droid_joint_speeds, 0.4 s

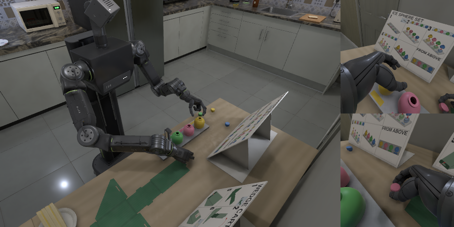R joints 52 25 -56 71 67 -45 29, 634 -44 18, -11 55 -83, 98 20 0, 21, tips 13 22 105, 20 55 105, 5 57 105, -8 34 55, -18 33 49. L joints 15 17 -17 121 -1 -71 91, 572 146 118, 59 -57 -58, -69 -73 1, 44, tips 13 -11 104, 20 -67 105, 5 -69 105, -9 -33 55, -18 -33 50. Torso joints 711. Base. Camera 938 -578 796, -46 61 -65, 79 61 0

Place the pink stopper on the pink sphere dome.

[0.11, 0.04, 0.00, 0.31, -0.16, -0.20, 0.36, 0.93, -0.001, 0.005, -0.001, -0.001, -0.008, -0.003, -0.002, -0.007, -0.003, 0.000, 0.000, -0.004, 0.002, 0.000, -0.004, 0.06, 0.14, 0.21, -0.50, 0.10, 0.37, 0.01, 0.46, -0.002, 0.003, 0.000, 0.000, 0.000, 0.000, 0.000, 0.004, 0.000, 0.000, 0.000, 0.000, 0.000, 0.000, 0.000, 0.001, 0.000, 0.000, 0.000]
